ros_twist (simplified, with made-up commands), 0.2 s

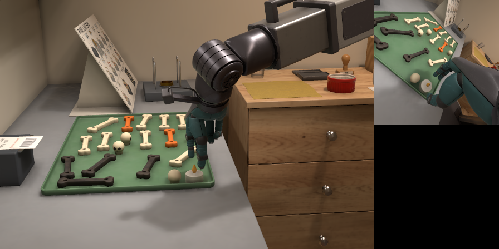R 451 388 60, -3 6 -100, 54 -84 -6, 47, tips 15 16 122, 24 79 123, 6 79 123, -9 32 79, -18 32 71. Base. Camera 110 1231 431, 38 -87 -31, -92 -39 -2

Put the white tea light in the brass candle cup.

twist: {linear: {x: 0.025, y: 0.010, z: -0.036}, angular: {x: 0.00, y: 0.00, z: 0.00}}
gripper: {position: 0.047}
thumb: {thumb_x: 0.000, thumb_y: 0.000, thumb_z: 0.000}
index: {index_x: 0.000, index_y: 0.000, index_z: 0.000}
middle: {middle_x: 0.000, middle_y: 0.000, middle_z: 0.000}
ring: {ring_x: 0.000, ring_y: 0.000, ring_z: 0.000}
little: {little_x: 0.000, little_y: 0.000, little_z: 0.000}
cmd_vel: {linear: {x: 0.000, y: 0.000}, angular: {z: 0.00}}
